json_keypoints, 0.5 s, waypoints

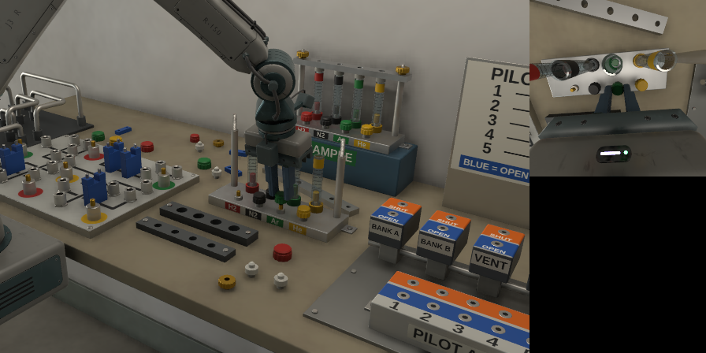R 475 -351 916, 18 0 -98, 0 -100 0, 21. Base. Camera -357 -849 1369, 77 49 -40, 55 -83 3
{"arm": {"points": [453.9, -350.5, 1034.6, 474.9, -330.1, 916.4, 475.0, -371.4, 916.5]}, "base": [0.0, 0.0, 0.000]}

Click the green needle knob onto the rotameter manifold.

{"arm": {"points": [454.6, -350.6, 1012.7, 474.9, -340.5, 894.4, 475.0, -360.9, 894.5]}, "base": [0.1, 0.0, 0.000]}
